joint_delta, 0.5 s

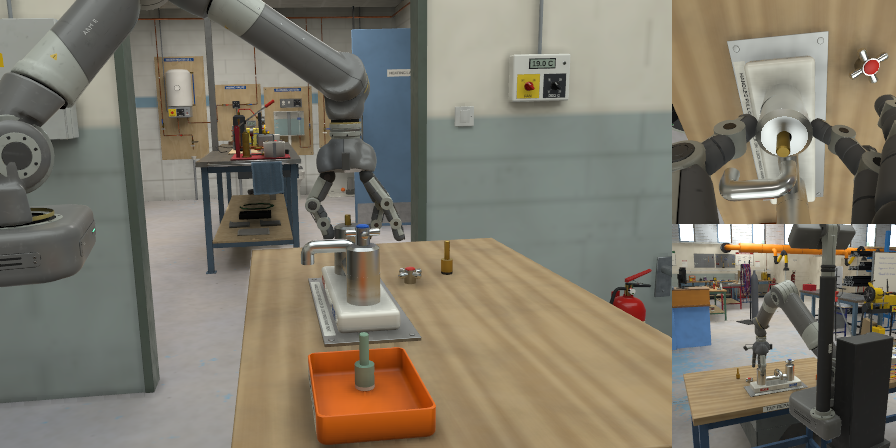R joints -30 35 -34 97 6 65 -13, 629 48 126, 1 0 -100, 95 -30 1, 52, tips 0 -39 176, 30 97 176, 0 36 178, -30 95 176. Torso joints 791. Camera 304 -1018 349, 27 95 -19, 96 -28 -3

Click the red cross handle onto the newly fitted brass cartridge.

R499478488443445591503514t500493500i500519488m500507500r500523486
